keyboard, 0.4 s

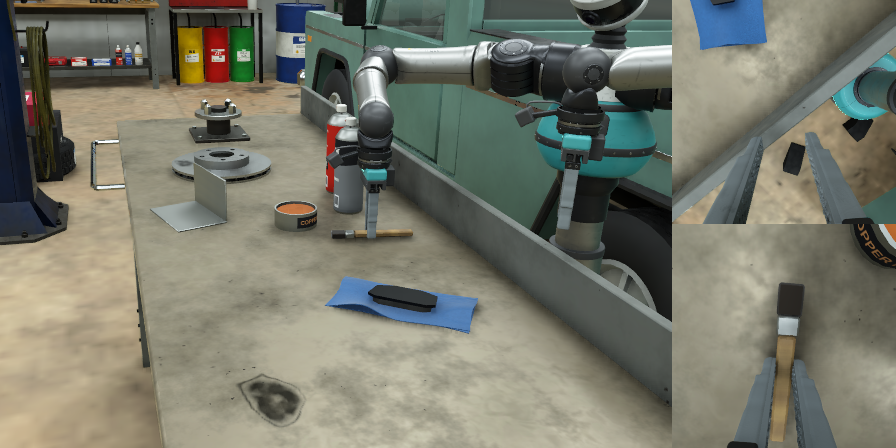R 85 524 1352, 0 100 1, -13 -1 99, 16. L 374 379 1060, -1 100 0, 29 1 96, 42. Camera 542, 1 36 93, 100 -3 0

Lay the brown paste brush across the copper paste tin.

R> a29 r53 s1 e5 x16
